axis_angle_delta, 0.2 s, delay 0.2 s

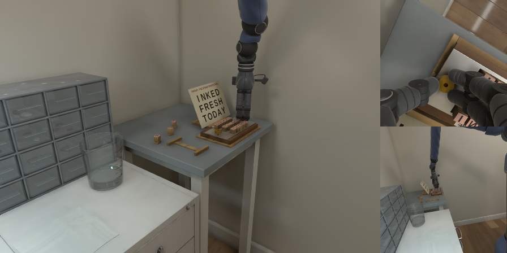R -139 -994 48, -1 0 -100, 56 83 -1, 11, tips 0 -18 176, 15 16 178, -15 17 177. Base. Camera 445 -89 409, -34 -87 -36, -93 37 -1

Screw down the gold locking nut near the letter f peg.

position: -0.2 0.3 0.1; rotation: -0.01 0.00 -1.00 51.5; gripper: 0.0; thumb: 0.0 0.9 -0.3; index: 0.0 -0.6 -0.2; middle: 0.0 -0.6 -0.2
base: 0.0 0.0 0.0
